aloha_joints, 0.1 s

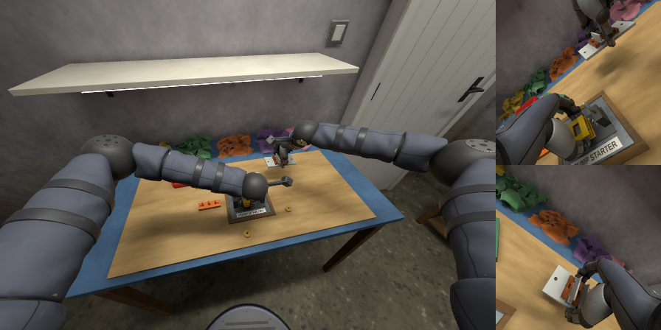R joints 92 38 -102 90 62 -54 54, 649 -155 110, 0 0 -100, 99 17 0, 53, tips 15 13 125, 23 81 125, 6 81 126, -10 43 56, -22 41 51. L joints 90 10 -110 104 50 -83 113, 503 -23 51, 0 0 -100, -98 -18 0, 35, tips 16 -21 124, 24 -71 125, 6 -71 125, -10 -43 56, -22 -42 51. Torso joints 654. Base. Head -2 43. Camera 134 -3 570, 73 -2 -69, -3 -100 0
[1.576, 0.183, -1.913, 1.813, 0.866, -1.448, 1.971, 0.36, 0.016, -0.021, 0.124, 0.024, -0.071, 0.125, 0.006, -0.071, 0.125, -0.010, -0.043, 0.056, -0.022, -0.042, 0.051, 1.612, 0.667, -1.780, 1.572, 1.080, -0.940, 0.945, 0.55, 0.015, 0.013, 0.125, 0.023, 0.081, 0.125, 0.006, 0.081, 0.126, -0.010, 0.043, 0.056, -0.022, 0.041, 0.051, 0.654, 0.000, 0.000, 0.000, -0.033, 0.755]

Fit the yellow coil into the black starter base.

[1.595, 0.176, -1.935, 1.811, 0.877, -1.431, 1.985, 0.21, 0.017, -0.042, 0.119, 0.023, -0.061, 0.123, 0.006, -0.060, 0.122, -0.010, -0.042, 0.056, -0.021, -0.042, 0.051, 1.621, 0.670, -1.776, 1.576, 1.090, -0.948, 0.939, 0.39, 0.016, 0.036, 0.121, 0.022, 0.069, 0.123, 0.006, 0.071, 0.124, -0.010, 0.043, 0.056, -0.021, 0.041, 0.051, 0.649, 0.000, 0.000, 0.000, -0.033, 0.755]
